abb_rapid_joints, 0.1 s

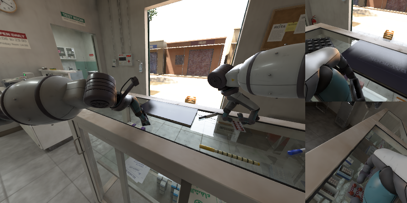R joints 151 18 -113 81 -88 108 -44, 832 -94 0, 0 1 -100, 13 -99 -1, 21, tips 24 28 133, 25 85 135, 8 55 93. L joints 133 84 -79 142 60 -80 116, 616 303 28, 40 -41 -82, -71 -70 1, 35, tips 22 -19 153, 22 -95 155, 8 -55 93. Torso joints 282. Camera 258 47 277, 81 47 -36, 50 -86 0
T_ROB_R: MoveAbsJ [151.3,18.1,-112.9,81.3,-88.2,108.0,-43.5], vmax, fine, tool0;
T_ROB_R: g_MoveTo 20.7;
T_ROB_R: Set_thumb [24.0,28.4,133.1];
T_ROB_R: Set_index [25.4,84.6,135.1];
T_ROB_R: Set_middle [8.3,54.5,92.8];
T_ROB_L: MoveAbsJ [132.6,83.5,-78.9,142.0,59.8,-80.0,116.4], vmax, fine, tool0;
T_ROB_L: g_MoveTo 35.1;
T_ROB_L: Set_thumb [21.9,-19.4,153.4];
T_ROB_L: Set_index [21.8,-95.1,154.5];
T_ROB_L: Set_middle [8.4,-54.7,93.3];
Set_torso [282.3];

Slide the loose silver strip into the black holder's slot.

T_ROB_R: g_MoveTo 16.0;
T_ROB_R: Set_thumb [24.0,29.9,133.1];
T_ROB_R: Set_index [25.8,81.1,135.2];
T_ROB_R: Set_middle [8.3,54.5,92.6];
T_ROB_L: MoveAbsJ [132.6,83.5,-78.9,142.1,59.9,-80.1,116.4], vmax, fine, tool0;
T_ROB_L: g_MoveTo 30.3;
T_ROB_L: Set_thumb [21.4,-20.9,153.4];
T_ROB_L: Set_index [21.2,-92.6,154.5];
T_ROB_L: Set_middle [8.4,-54.7,93.4];
